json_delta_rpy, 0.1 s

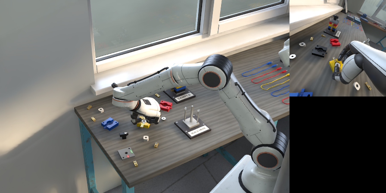R 652 26 16, 22 -11 -97, -34 -94 3, 12, tips 24 43 154, 25 91 156, 9 62 105, -14 57 93, -30 56 84. Base. Camera -245 1021 1128, 54 -60 -59, -74 -67 0

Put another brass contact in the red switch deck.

{"arm": {"position": {"x": -2.4, "y": 1.3, "z": 4.4}, "rotation": {"roll": 0.2, "pitch": 0.2, "yaw": 0.8}, "grip": 0.15, "thumb": {"thumb_x": -0.4, "thumb_y": -3.1, "thumb_z": 0.0}, "index": {"index_x": -0.5, "index_y": 2.7, "index_z": 0.1}}}
